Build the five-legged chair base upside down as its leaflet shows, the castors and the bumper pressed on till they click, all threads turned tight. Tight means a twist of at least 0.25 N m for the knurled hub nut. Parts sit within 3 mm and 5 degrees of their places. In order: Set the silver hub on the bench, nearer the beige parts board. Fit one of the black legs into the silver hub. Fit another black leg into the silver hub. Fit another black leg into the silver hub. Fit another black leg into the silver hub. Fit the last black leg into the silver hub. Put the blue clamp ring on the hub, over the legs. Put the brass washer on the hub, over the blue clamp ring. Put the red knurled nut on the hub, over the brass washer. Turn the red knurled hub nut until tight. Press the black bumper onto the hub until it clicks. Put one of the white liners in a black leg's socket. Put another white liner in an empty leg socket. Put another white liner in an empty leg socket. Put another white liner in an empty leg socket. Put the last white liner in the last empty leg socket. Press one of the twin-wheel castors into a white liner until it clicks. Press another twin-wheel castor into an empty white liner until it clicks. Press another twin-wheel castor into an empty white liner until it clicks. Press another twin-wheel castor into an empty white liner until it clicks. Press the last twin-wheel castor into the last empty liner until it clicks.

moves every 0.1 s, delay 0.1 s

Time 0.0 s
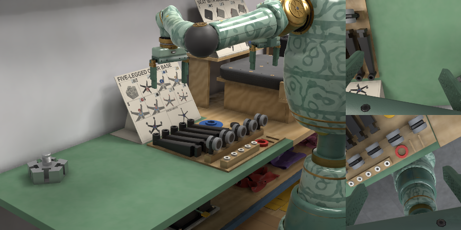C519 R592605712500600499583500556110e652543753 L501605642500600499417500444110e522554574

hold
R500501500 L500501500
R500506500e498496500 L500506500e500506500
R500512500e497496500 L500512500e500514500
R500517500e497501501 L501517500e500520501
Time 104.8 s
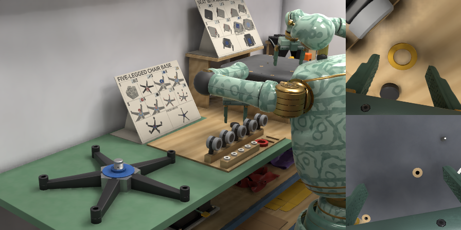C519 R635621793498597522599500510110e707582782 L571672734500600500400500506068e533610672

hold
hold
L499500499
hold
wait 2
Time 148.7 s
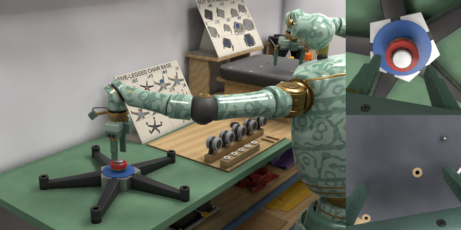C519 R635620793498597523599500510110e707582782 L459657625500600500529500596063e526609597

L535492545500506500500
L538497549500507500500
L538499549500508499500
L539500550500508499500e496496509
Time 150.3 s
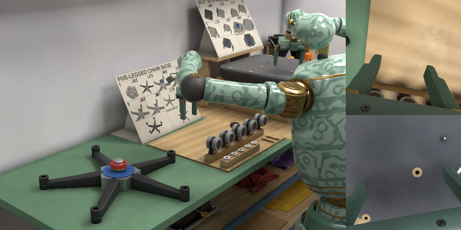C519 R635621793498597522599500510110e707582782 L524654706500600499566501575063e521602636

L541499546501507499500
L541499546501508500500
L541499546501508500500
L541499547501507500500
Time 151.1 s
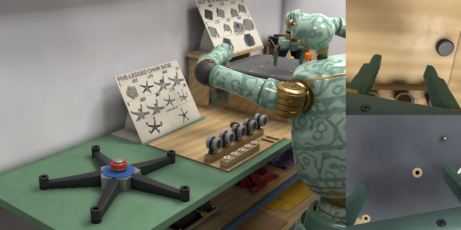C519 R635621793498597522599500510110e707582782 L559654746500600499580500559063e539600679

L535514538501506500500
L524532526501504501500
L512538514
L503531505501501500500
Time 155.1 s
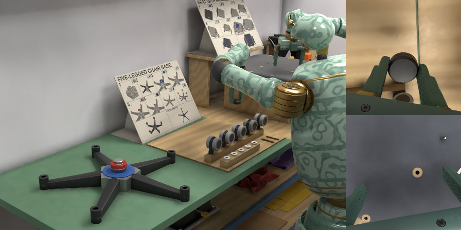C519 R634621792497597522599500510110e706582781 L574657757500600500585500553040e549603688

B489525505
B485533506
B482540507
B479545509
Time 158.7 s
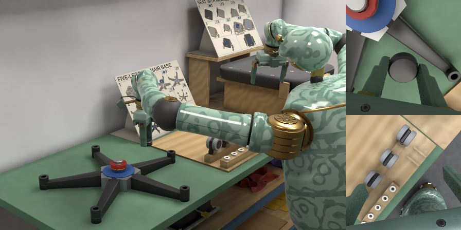C519 R596621713495597522598500520110e670582709 L476657634501600501526499596040e500604565

L455504472499486500500
L461506476500489500500
L473508483500492501500
L485510490500495501500
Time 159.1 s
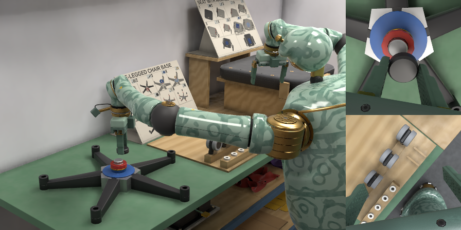C519 R596621713495597522598500520110e670582709 L459660624501600500510500600040e499607563

L493506496
hold
hold
hold
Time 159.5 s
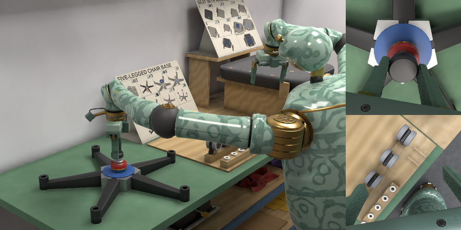C519 R596621713495597522598500520110e669582709 L457661623500600500508500600040e499608563

L501500500
hold
L502503500
L503505499
L502506499
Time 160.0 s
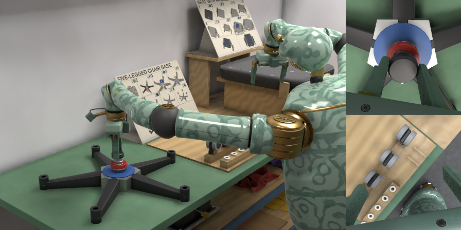C519 R596621713495597522598500520110e669582709 L458662623500600500508500600040e499609563

L501505500
L501504500e500499499
L501504500
L500505500
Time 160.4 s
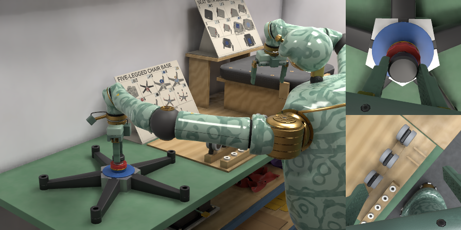C519 R596621713495597522598500520110e669582709 L458665623500600500508500600040e499609563

L500507499
L500507499
L500507500
L500510500500500500500
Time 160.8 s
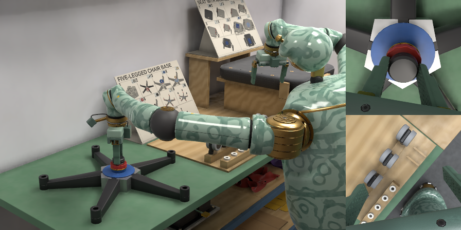C519 R597620713495597522598500520110e669582709 L458666623500600500508500600040e499610563

L500512500
hold
hold
L501508500
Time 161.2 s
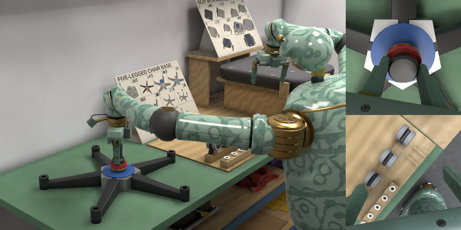C519 R597620712495597522598500520110e669582709 L458667623499600500508500600040e499610563

L501504500
L501501500
L501498500
L501497500
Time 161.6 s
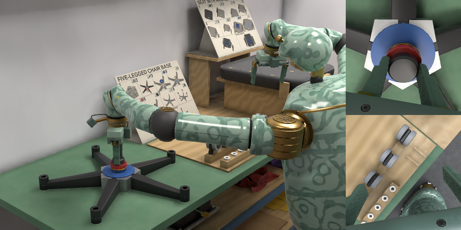C519 R596621713495597522598500520110e669582709 L458667623500600500508500600040e499610562

L501496500
L501495500
hold
hold
L501495500500500500511
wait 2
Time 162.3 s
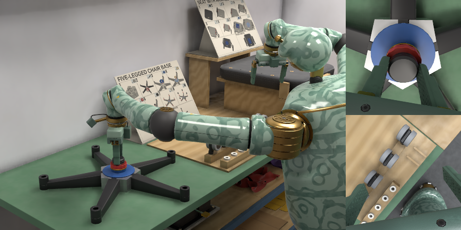C519 R596620713495597522598500520110e669582709 L458666623500600500508500600051e499609562

hold
L500495499
L501482499
L512474503500505500500
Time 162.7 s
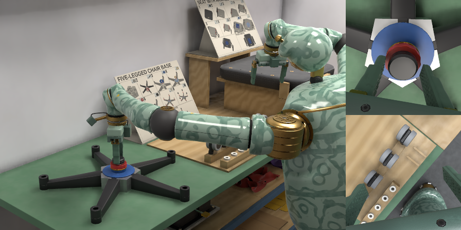C519 R596621713495597522598500520110e669582709 L458664623500600500508500600051e499608562

L531474510500514500500
L546480515500521500500e500486491
L555487518500526500500
L558494519499527500500
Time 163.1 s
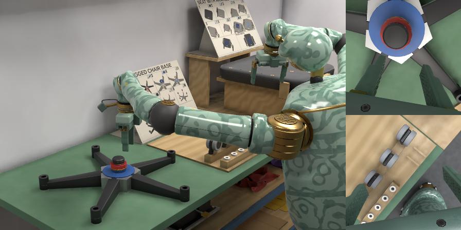C519 R596621713495597522598500520110e669582709 L472654628499600500530500595051e499603559

L559498520499528499500
L559499520500528499500
L560500520500528500500
L561501520499528500500
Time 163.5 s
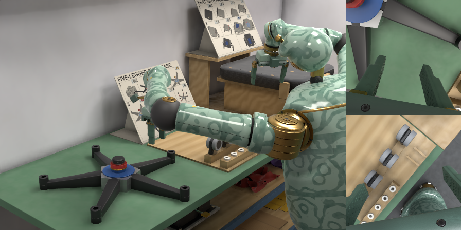C519 R596621713496597522598500520110e669582709 L497653636499600500566500576051e500602564

L560501520499528499500
L560501520500528499500
L559501520500527499500
L559503519500527500500
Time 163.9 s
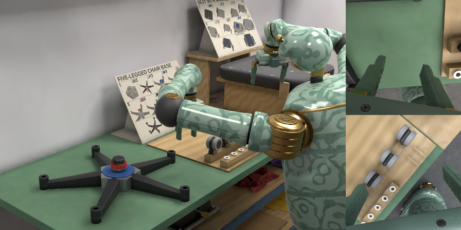C519 R596621713496597522598500520110e669582709 L522653645499600500590501543051e504603576

L558506519500527500500
L555511518500526499500
L549517517500523499500e519513531
L536521512500517500500
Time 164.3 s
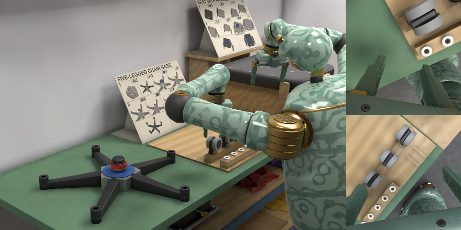C519 R597621713495597522598500520110e669582709 L546657653500600500600500505051e512607591

L520521507501509500500
L507516502501503500500
L502508500
hold
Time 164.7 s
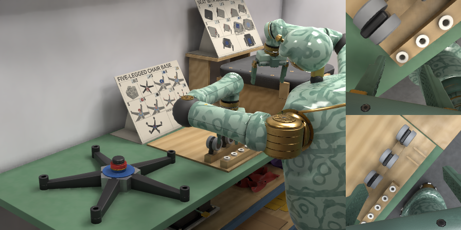C519 R596621713495597522598500520110e669582709 L554664655499600500600501492051e514612595

hold
hold
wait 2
L499499499
hold
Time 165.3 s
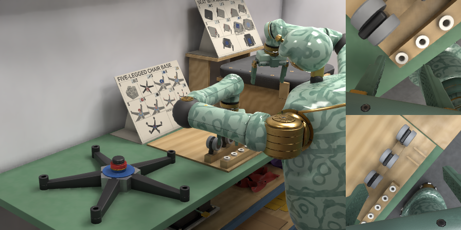C519 R597621713495597522598500520110e669582709 L554664655499600500600501493051e514612594

hold
hold
L500507495500500499485
L500514491
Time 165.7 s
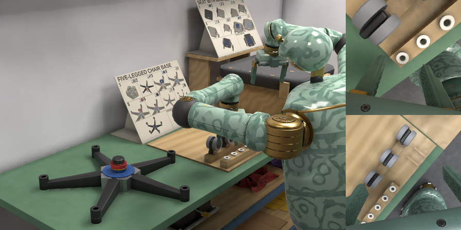C519 R597621713495597522598500520110e669582709 L554664655499600501600501493051e514613594

L500518492
L500519497499500500500
L501520499
L501518500
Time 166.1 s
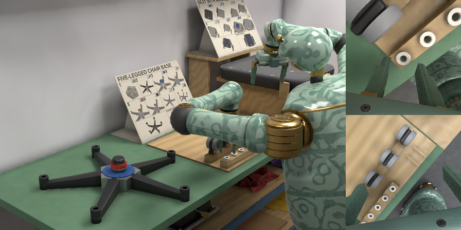C519 R597621713495597522598500520110e669582709 L554672653500600500600500493036e513619593

L500512500
L500507499
L500503500
hold
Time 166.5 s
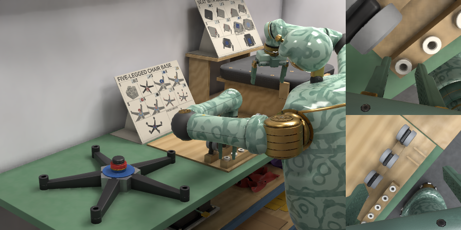C519 R596621713495597522598500520110e669582709 L554677653500600499600500493036e513622592

hold
hold
L501499499500500500464
hold
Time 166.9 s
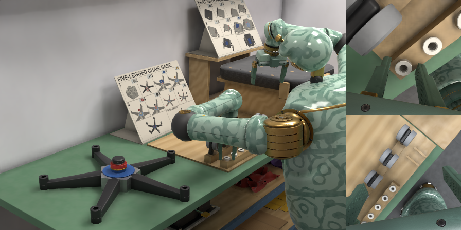C519 R596621713495597522598500520110e669582709 L554677653500600500600500493022e513622592

hold
hold
L500493500
L500482500
L500470499
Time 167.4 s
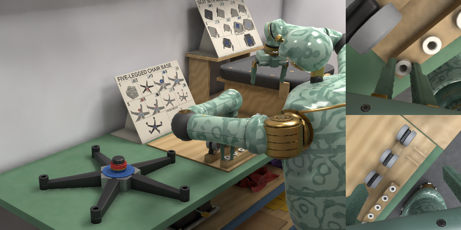C519 R596621713495597522598500520110e669582709 L554676653500600500600500493022e513619593

L499462497
L489464489500495500500
L474474476500487500500
L461484466500481499500
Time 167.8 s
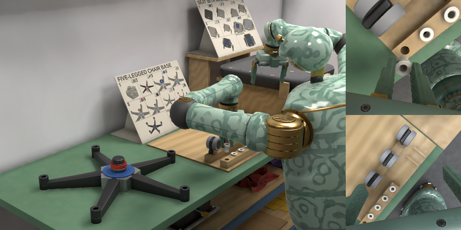C519 R597621713495597522598500520110e670582709 L551661650500600500600500498022e509609587

L456494461500479499500
L454499460499478500500
L454500459499477500500
L454500459499477500500
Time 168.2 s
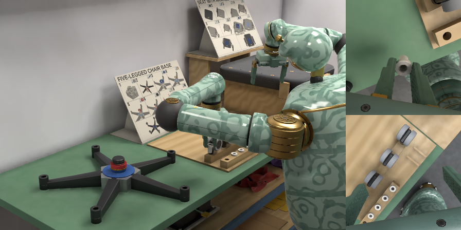C519 R596621713495597522598500520110e670582709 L532659634501600501596499529022e500606564

L454501458499477500500
L453501459499477500500
L453500459500477500500
L453500458500477500500
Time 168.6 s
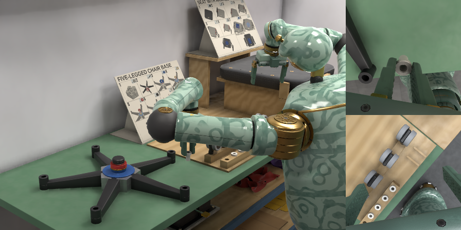C519 R596621713495597522598500520110e670582709 L512659617501600501581499559022e497607542

L453501458499477500500
L454501459499478500500
L454500459500478501500
L453500458500477501500
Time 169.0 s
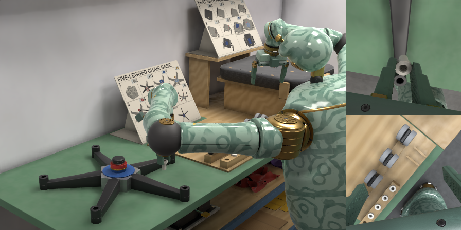C519 R596621713495597522598500520110e670582709 L492659599501600501557499582022e500608525

L454500459499478500500
L454500460499478500500
L454500460500477501500
L454500459500477501500
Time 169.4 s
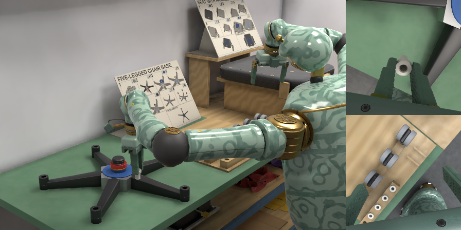C519 R596621713495597522598500520110e670582709 L472659582501600501527499596022e503609515

L454500459499478500500
L457505462499480500500
L462513467500482501500e499502501
L472519476500487502500
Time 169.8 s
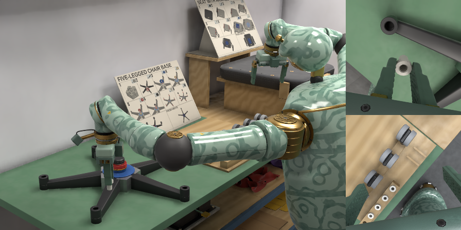C519 R596621713495597522598500520110e670582709 L453661566501600501496499600022e504610514

L486521488499493501500
L496517497499498501500
L499508500
hold
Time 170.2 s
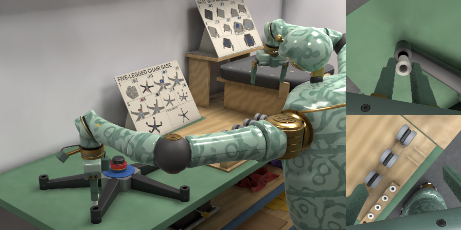C519 R596621713495597522598500520110e669582709 L447668561500600500487500599022e503612515

hold
hold
L501501500
L502503499
L502504499
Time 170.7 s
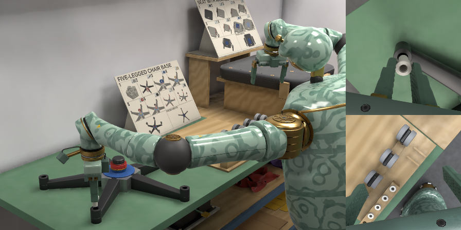C519 R596621713495597522598500520110e669582709 L447669561500600500487500599022e504612514

L501504500
L500505500
L500506500
L500508500
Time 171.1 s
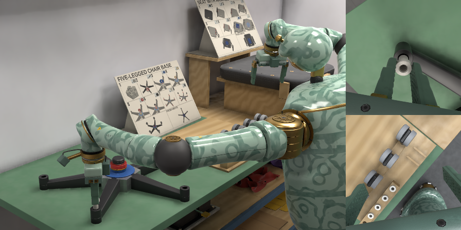C519 R596621713495597522598500520110e669582709 L448671561500600500487500599022e504613514

L500508500
L499508500
L499507500
L500505500
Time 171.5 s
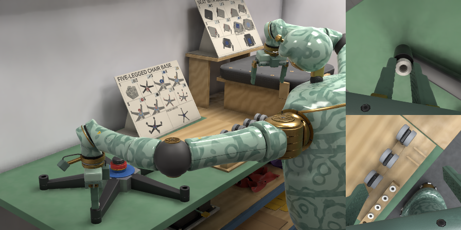C519 R596621713495597522598500520110e669582709 L447675561500600500487500599022e503615515

L501503500
L501502500
hold
hold
L500501499500500500514
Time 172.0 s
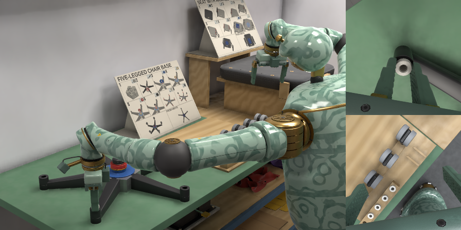C519 R597621713495597522598500520110e669582709 L447676561500600500487500599022e503615515

hold
L500501500
hold
L501493500
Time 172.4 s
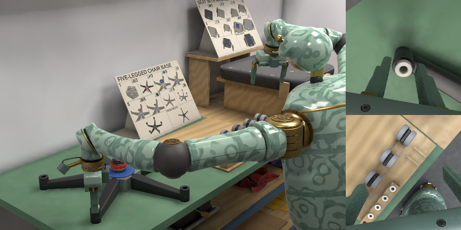C519 R596621713495597522598500520110e669582709 L447676561500600500487500599036e503615515

L502481501
L510471507
L522466518500499500500
L533470529
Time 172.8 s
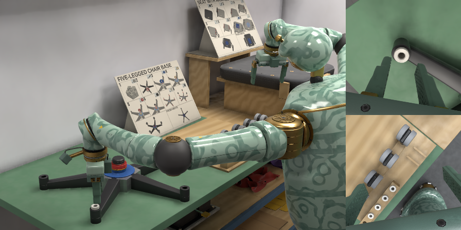C519 R596620713495597522598500520110e669582709 L452666565499600500486500599036e504612514

L539479536500499499500e499488503
L543488539500499499500
L545493540500499499500
L545496540500499499500
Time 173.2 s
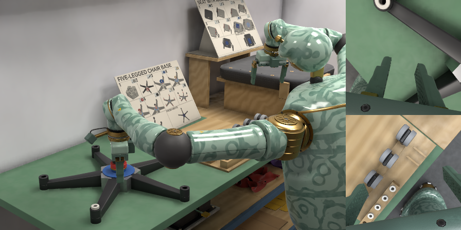C519 R596621713496597522598500520110e669582709 L469659581499600500485499599036e503608516

L545499540500499499500
L546500541500499499500
L546500541500499499500
L546500541500499499500e493490532
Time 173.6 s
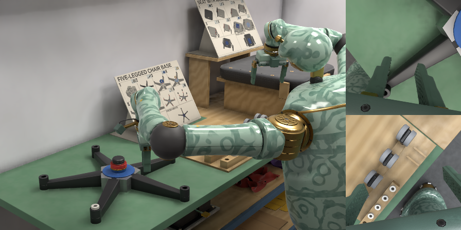C519 R596621713496597522598500520110e669582709 L488659598499600500483500599036e500606526

L545499540500499499500
L545499541500499499500
L545500540500499500500
L545500540501499500500
